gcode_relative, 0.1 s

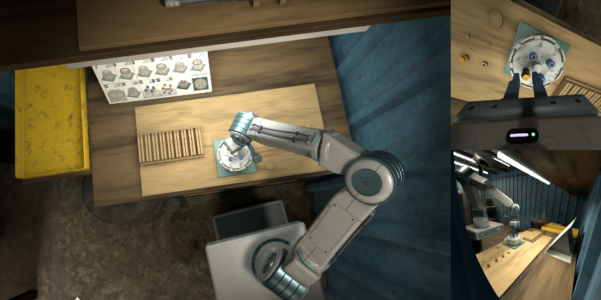R 478 20 120, -2 0 -100, -37 93 0, 24. Base. Camera 284 122 1128, 18 -5 -98, -23 -97 0

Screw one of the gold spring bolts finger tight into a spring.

G91 G1 X0.0 Y0.0 Z0.0 A0.0 B0.0 C0.3 S9.2
